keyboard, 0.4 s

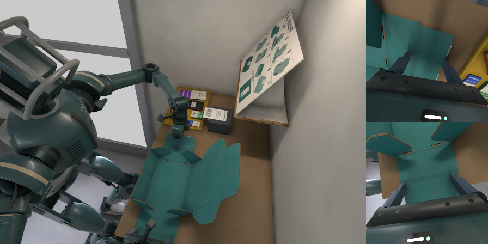R -110 819 244, 13 82 56, 97 0 -22, 110. L -19 814 668, -3 99 -10, 21 11 97, 81. Base. Camera 1637, 0 72 70, 100 0 0

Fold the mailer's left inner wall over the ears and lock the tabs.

R> x1 L> r28 w3 k19 j4 x2
